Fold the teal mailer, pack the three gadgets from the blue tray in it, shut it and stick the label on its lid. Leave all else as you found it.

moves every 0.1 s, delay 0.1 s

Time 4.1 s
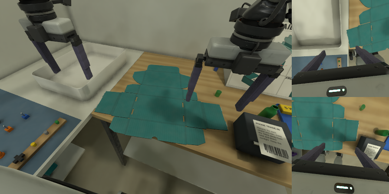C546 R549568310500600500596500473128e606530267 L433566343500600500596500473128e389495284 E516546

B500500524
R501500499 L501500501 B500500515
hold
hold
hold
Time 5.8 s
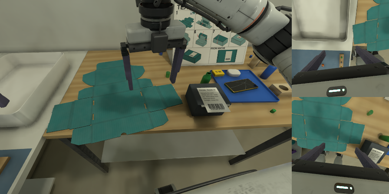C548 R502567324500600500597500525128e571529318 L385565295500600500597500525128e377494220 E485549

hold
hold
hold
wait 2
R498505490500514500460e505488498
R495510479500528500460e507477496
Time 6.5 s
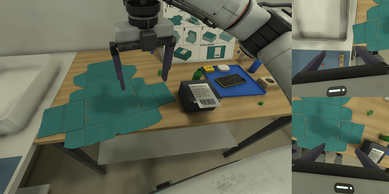C549 R498567325500600500596500529128e567529321 L383565290500600500596500529128e378494215 E483549

R495511476500533500460e506474495
R495511477500534500460e502484497
R495511476499533500460e498493499
R495512476499533501460
R495511477500533501460
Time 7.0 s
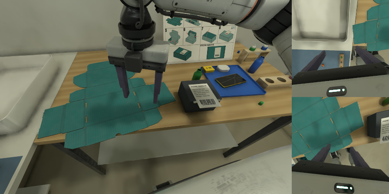C549 R495574312501600500595499470071e568519319 L383565290500600500596500529128e378494215 E483549

R495511476500533500460
R494511476499533500469
R494512476499533500500
R495512476500533500500
R496510478500531500500e491493499
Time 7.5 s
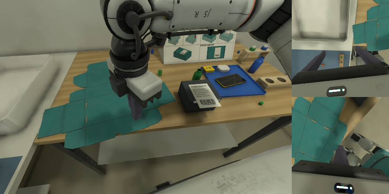C549 R492580299500600500558500419000e564518319 L383565290500600500596500529128e378494215 E483549

R497506487499519501500
R499502496499507501500
hold
hold
hold
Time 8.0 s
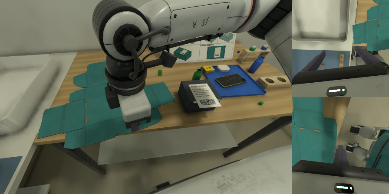C549 R491583293500600500531500405000e561516319 L383565290500600500596500529128e378494215 E483549

hold
L498501501501502500500
L497502501502504501500
L495503502503506502500
L494503503504508502500
L493504503504509502500e498503493
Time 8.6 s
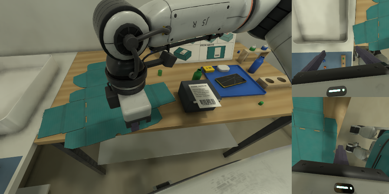C549 R491583293500600500532500405000e562516319 L381566291498600504598501522128e377495214 E483549

L491505504505511503500e498503492
L491505506506514504500e496506490
L490505507507516505500e495508489
L491506508508518505500e495510487
L491506509508520506500e495511486
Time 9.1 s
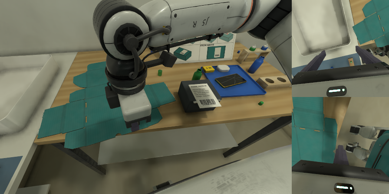C549 R491583293500600500532500405000e562516319 L376569294494599516600507496128e375498209 E483549

L492505510509522508500e495512486
L494504512510524509500e494514485
L496504514510525510500e494515486
L499503515511527512500e494518486
L503501517512529514500e494520485
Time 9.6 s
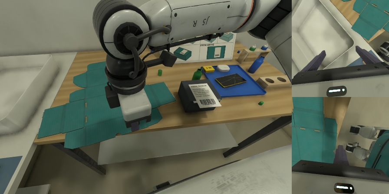C549 R491583293500600500532500405000e562516319 L373571300490592537585527455128e372505201 E483549

L507498519513531516500e494522485
L512496521514532518500e495522487
L516492523515533520500e495525489
L519486524517533522500e495528490
L521478526520532525500e496527490
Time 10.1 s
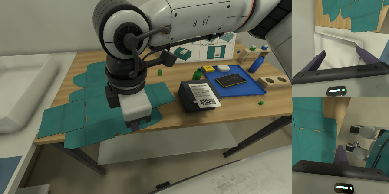C549 R491583293500600500532500405000e562516319 L379568312493575566531565430128e369517194 E483549

L522469528524532529500e497527491
L520458529527530533500e498525495
L518447528531527538500e498525496
L519439524534525542500
L523433517537522545500
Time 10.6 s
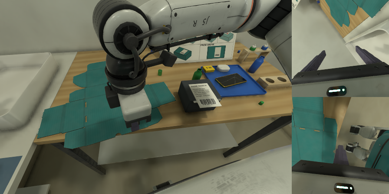C549 R491583293500600500532500405000e562516319 L391545327506531595448582477128e368530191 E483549

L530435506538520548500
L539441496539518550500
L548450486541516551500
L556463476542516550500e498524511
L560476468543515549500e498516511
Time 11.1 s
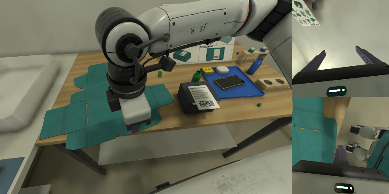C549 R491585293500600500532500405000e561517319 L413516325540478589408494540128e367543193 E483549

L561487462544515547500e499516516
L560502460543516543500e499515519
L554516463538518536500e500518526
L545525473528521528500e502523537
L537530487517521522500
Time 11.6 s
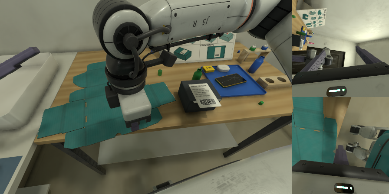C549 R491583293500600500532500405000e562516319 L444513305585473545461410518128e367550203 E483549

L533534498507520519500
L532537504501519520500
L531540508499517522500e514504556
L529543510498514524500e517499554
L526545511496512527500e518491550
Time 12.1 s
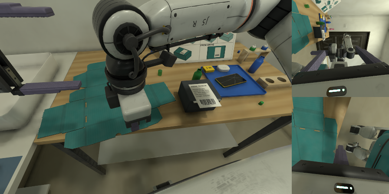C549 R491583293500600500532500405000e562516319 L463534306599508508506401515128e372557231 E483549

L520544512496510529500e520486547
L514541514497507529500e521481543
L508538516497504530500e522478539
L502533516497502530500e523476535
L497528517498501530500e524474531
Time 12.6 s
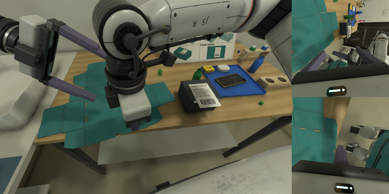C549 R491583293500600500532500405000e562516319 L471557313580559491560422517128e383549257 E483549

L492522517499499529500e524474527
L489516517500497528500e524476523
L487510516501496526500e523477519
L486505515502495524500e521479515
L485501513502495522500
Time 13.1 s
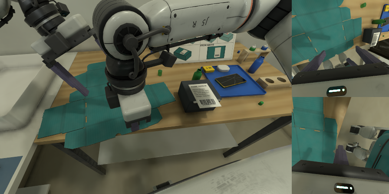C549 R491583293500600500532500405000e561516319 L466566323539592492590463521128e397536272 E483549

L486498512502495519500
L487495511503495516500
L489495509503495514500e514488507
L491495506502496512500e513491506
L493495505501497509500e509494503
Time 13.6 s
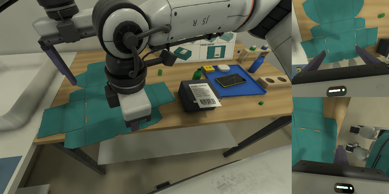C549 R491583293500600500532500405000e562516319 L458565328508600498595493529128e407526277 E483549

L495496503501498506500
L498498502501499503500
hold
hold
L500503500
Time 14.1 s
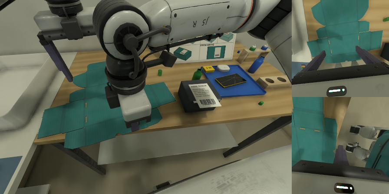C549 R491583293500600500532500405000e562516319 L457563330500600500595500532128e410523278 E483549

L500519500e493499496
L500536500e489499494
L500542500e490508496
R500501500 L500541499
R500505500 L500530499
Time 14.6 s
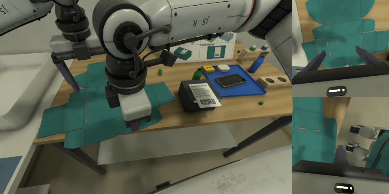C549 R491583293500600500532500405000e562516319 L457579330500600500595500532128e406524276 E483549

R500509500 L500517500
R500507500 L500508500
R500503500
R500501500
hold
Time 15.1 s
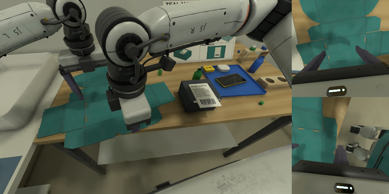C549 R491585293500600500532500405000e561517319 L456586330500600500595500532128e405529276 E483549

hold
R495509499 L500521503
R491518498 L499540505
R490521498 L499536503
R490520498 L500521501
R490520498 L501513500
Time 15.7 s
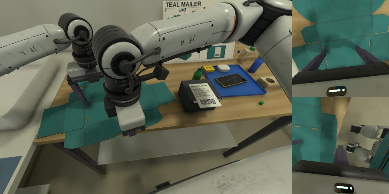C549 R488592292500600499532499405000e558521320 L456598331500600499595500532128e405535277 E483549

R491519499 L500511500
R494511499 L499512500
L499514500
L499515500
hold
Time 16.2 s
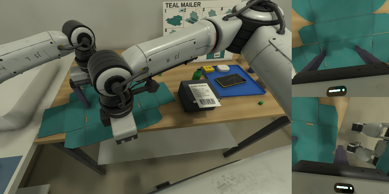C548 R484599292500600500532500405000e553525321 L456600332500600500595500532128e405536277 E483549

hold
hold
hold
R499501503
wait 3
R499505502
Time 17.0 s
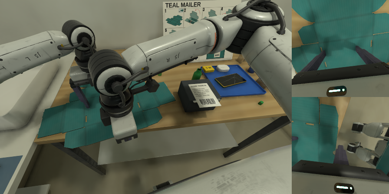C548 R484599292500600500532500405000e553525321 L456600332500600500595500532128e405536277 E483549

R499509504
R498507506
R498502507
R498501507
R498500506
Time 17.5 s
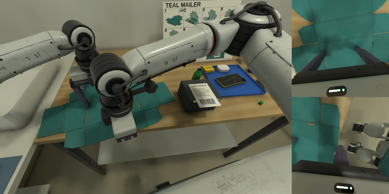C548 R483602294500600500532500405000e553526322 L456600332500600500595500532128e405536277 E483549

R498498505
R498496505501500500500
R498495505
R498494505
R498494505e500492499
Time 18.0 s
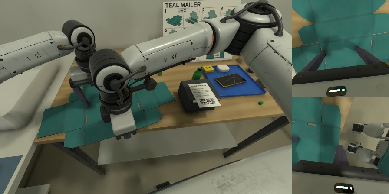C548 R483600295500600499532499405000e553526322 L456600332500600500595500532128e405536277 E483549

R498494505
R498494505506500502500
R498493505512500504500
R497491507515500505500
R497490508517500506500
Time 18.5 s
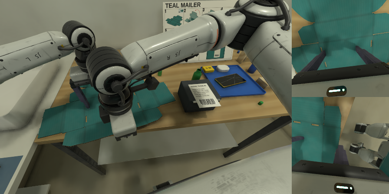C548 R483597295497600508532508405000e553522321 L456600332500600500595500532128e405537277 E483549

R496489510518500506500
R496488512518500506500
R495487514516500506500
R494488517513500505500
R493490521508500502500
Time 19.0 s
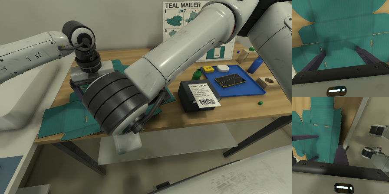C548 R482592299487592538529540413000e549513318 L456600332500600500595500532128e405537277 E483549

R492492524
R492495525
R491498525
R491503526
R492506525
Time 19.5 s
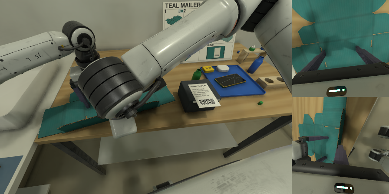C548 R478587309485589544529546416000e551512318 L456600332500600501595500532128e405537277 E483549

R493509523
R493511521
R495513517e499505501
R496513514
R498510508500500500500
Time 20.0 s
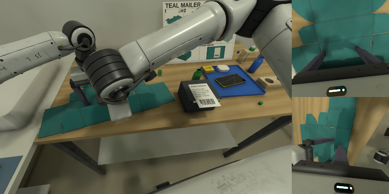C548 R475590320485588544528547416000e552515319 L456600332500600500595500532128e405537277 E483549

R499506504
hold
hold
hold
hold
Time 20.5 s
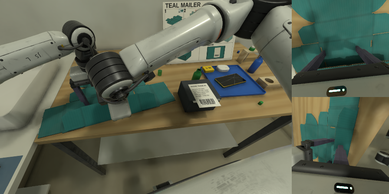C548 R474592321485588545528547417000e552515319 L456600332500600500595500532128e405537277 E483549

hold
hold
hold
R500505502
R500506501
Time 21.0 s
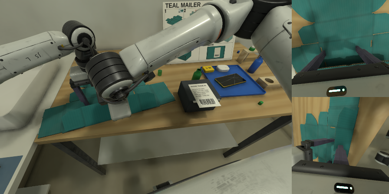C548 R474592321485588545528547417000e552515319 L456600332500600500595500532128e405537277 E483549

hold
hold
hold
hold
hold
hold
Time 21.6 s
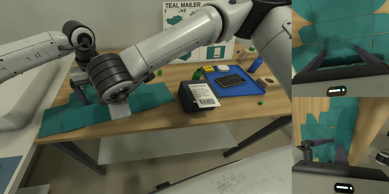C548 R474592322485588546528548417000e552515319 L456600332500600500595500532128e405537277 E483549

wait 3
R501504500
R502498494
R505492488
R505491485
R506493484499500500500
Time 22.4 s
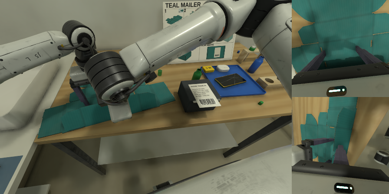C548 R475590318485588545528547417000e552514319 L456600332500600500595500532128e405537277 E483549

R506496483496500499500
R506499482492500497500
R506503483489500496500
R508505485488499497540
R520504492488498503540
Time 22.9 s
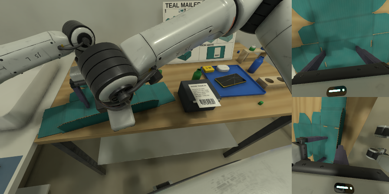C548 R479588308488593535530537412000e553513319 L456600332500600500595500532128e405537277 E483549

R533503499488497510540
R539503502488496514537
R539503502488496514500e588525478
R538505504488497513500e584524466
R537509508489497513500
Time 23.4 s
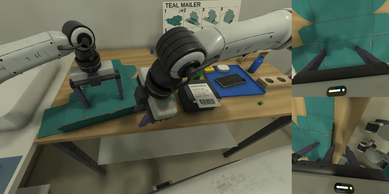C548 R496589306470594513530523407045e589524315 L456600332500600500595500532128e405537277 E483549

R535514512489496513500
R531515514489497512500
R519510510494498507500
hold
hold
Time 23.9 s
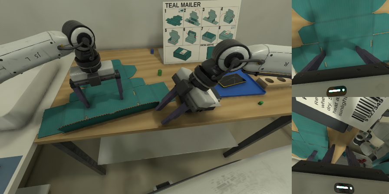C548 R513595311449586494532513406045e619535293 L456600332500600500595500532128e404537277 E483549

hold
hold
hold
R499502501499500500500
hold
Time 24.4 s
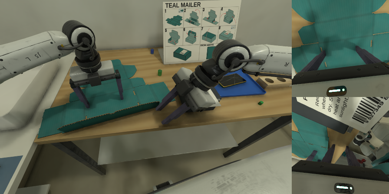C548 R513595311449586494532513406045e619535293 L456600332500600500595500532128e405536277 E483549

hold
hold
R495500516
R490498530
R486497529
R483498522
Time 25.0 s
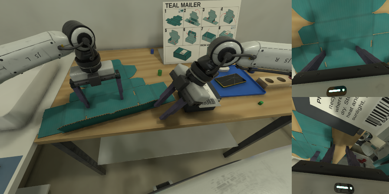C548 R511594317449586494532512406045e616535297 L456600332500600500595500532128e405536277 E483549

R480499516
R477499511e482495516
R475499506
R474500501
R475500498
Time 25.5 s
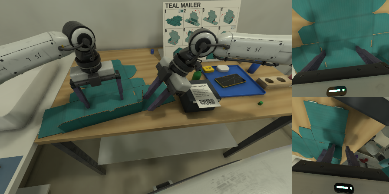C548 R500594324450586493532512406045e605534306 L456601332500600500595500532128e405537277 E483549

R475500496
R476500495
R478501494500500500485
R484502496500500500500
R489501498500500500471
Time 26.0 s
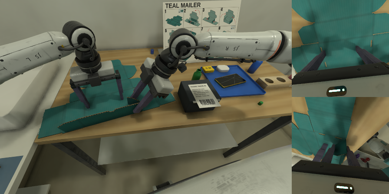C548 R486593321450586494532512406045e594534313 L456601332500600500595500532128e405537277 E483549

R494501497
R496500499
R498501499501500501497
R499501498
R500502497500500501500
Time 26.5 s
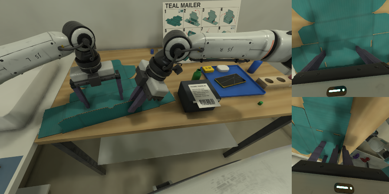C548 R484593318450586494532512406016e592533314 L456601332500600500595500532128e405537277 E483549

R501502497
hold
hold
hold
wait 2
L500501501
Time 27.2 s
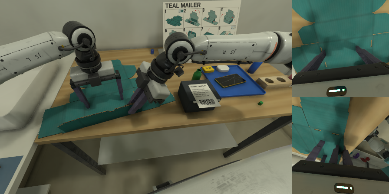C548 R484594317449586494532512406015e593534314 L456601332500600500595500532128e405537277 E483549

hold
hold
hold
hold
R499500500 L499508499
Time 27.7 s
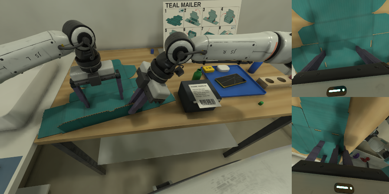C549 R484594317449586494532512406015e593534313 L456600331500600500595500532128e405536277 E483549

R500499499500500500510 L499514499
L499515498500500500500
hold
hold
hold
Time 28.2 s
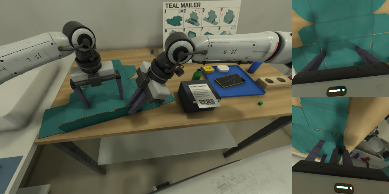C548 R484593317449586494532512406023e593534314 L456601332500600501595500532128e405537277 E483549

R499501501
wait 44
R500501501500500500525
R500501503
R500501505
R501500507
R503500508
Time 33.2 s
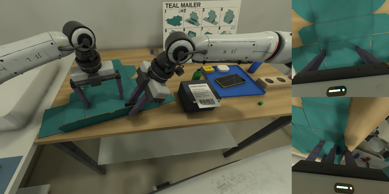C548 R484593318449586494532513406042e593534314 L456600332500600501595500532128e405537277 E483549

R508501511
R513501512
R518501511
R522501510
R524501510
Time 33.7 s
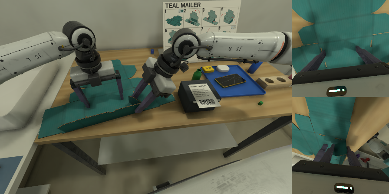C548 R490593322449586494532513406050e598534311 L456600332500600501595500532128e405537277 E483549

R522501509
R513501506
R504501502
R500501501
hold
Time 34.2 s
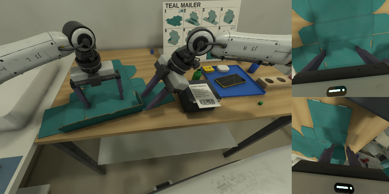C548 R499593326449586494532513406050e605535306 L456600332500600501595500532128e405537277 E483549

hold
R505495515504487496460
R512489529508473493460
R513488534509468492460e476488515
R511490534510467492460
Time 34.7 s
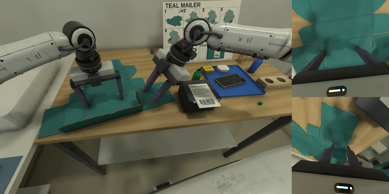C548 R502590332455589490551516415049e601534309 L456601332500600501595500532128e405537277 E483549

R505495536511467492473
R500500537511468491500
R495505537510468491500
R492509537510468491500
R491511537511468492500
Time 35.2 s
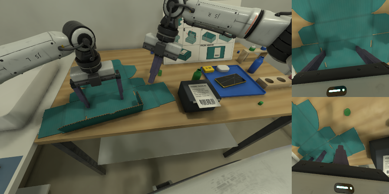C548 R504588351478596486592516466000e581529318 L456600332500600501595500532128e405537277 E483549

R491513535511468492500
R494522526511468491500
R496530515511470492500
R498522508507482495500
R499508503503494499500
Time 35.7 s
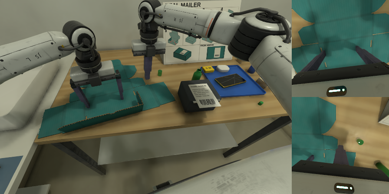C548 R501597366499600497596502527000e561531322 L456600332500600501595500532128e405537277 E483549

hold
hold
R498505501
R496509501
R495508500
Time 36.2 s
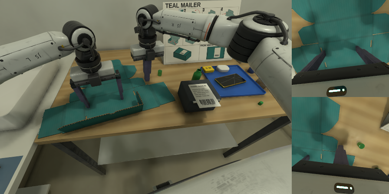C548 R501599366500600500595500532000e561532322 L456600332500600501595500532128e405537277 E483549

R494503500
R492501499
R490501498
R490499498
R491497498
